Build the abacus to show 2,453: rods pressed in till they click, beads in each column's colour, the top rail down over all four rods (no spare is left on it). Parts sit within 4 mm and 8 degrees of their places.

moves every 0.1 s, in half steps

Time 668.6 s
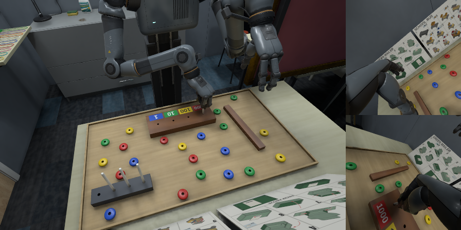C547 R527638393496600503571505430000t516539624i523547624m506554625r487542559e430615435 L558584366499600501474499597096t517513622i529394623m506393625r487460567e568601449

R502516499501500504500
R504520501501500506500
R502514500t501506498i500498499m500497498
Rt501505499i500499500m500497499r500499501
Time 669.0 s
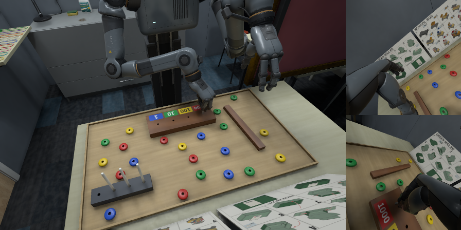C547 R528641393493600504571507430000t516539624i523547624m506554625r487542559e431615435 L558584366499600501474499597096t517513622i529394623m506393625r487460567e568601449

hold
hold
R500510502t500504499i500501500m500498499r500500501
R501522502t500496500i501511503m500506500r500499503
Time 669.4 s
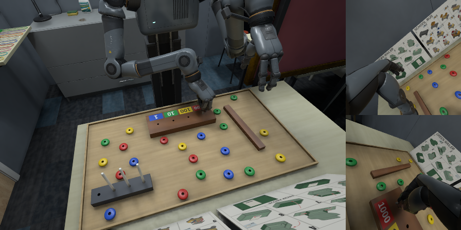C547 R528642393494600504571507430000t517539624i524548624m506554625r487541560e430615435 L558584366499600501474499597096t517513622i529394623m506393625r487460567e568601449

R502522500t500487500i502519502m500513500r500499505
R501522496t500484500i502522501m500516500r500499505
R501522496i502517499m500513500r500500504
R498524500i501508499m500506500
